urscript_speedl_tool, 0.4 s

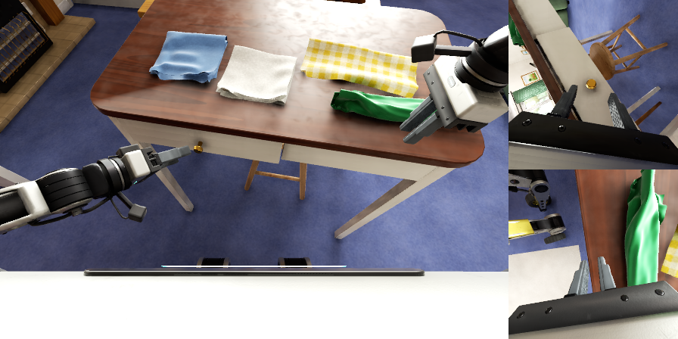R 281 333 255, -14 99 0, 8 1 100, 18. L -172 447 273, 64 47 61, -66 74 12, 56. Base. Head 0 62. Camera 1186, 0 88 47, 100 0 0

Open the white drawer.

speedl(in_tool([0.000, 0.000, 0.000, 0.00, 0.00, 0.00]), a=5) # right
rq_move(214) # right
speedl(in_tool([0.000, -0.002, 0.014, 0.00, 0.00, 0.00]), a=5) # left
rq_move(163) # left
set_base([0.000, 0.000, 0.000])
set_head([0.00, 0.00])
